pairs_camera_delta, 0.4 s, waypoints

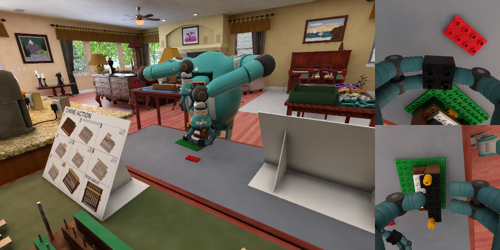R 6 -80 1050, 4 94 33, 67 -27 69, 25, tips 0 -22 129, 12 20 131, -12 20 131. L 64 92 866, 4 94 34, -100 4 1, 26, tips 0 23 129, 12 -21 130, -12 -21 130. Base. Camera 436, -4 -94 -33

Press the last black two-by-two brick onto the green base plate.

R: position x=+0 y=+0 z=+0 grip=+1 index index_x=+0 index_y=+1 index_z=+0 middle middle_x=+0 middle_y=+0 middle_z=+0 | L: position x=-43 y=-11 z=+83 rotation rx=+1.3 ry=+25.3 rz=+9.4 grip=-15 thumb thumb_x=+0 thumb_y=-9 thumb_z=-4 index index_x=+0 index_y=+8 index_z=-3 middle middle_x=+0 middle_y=+9 middle_z=-3
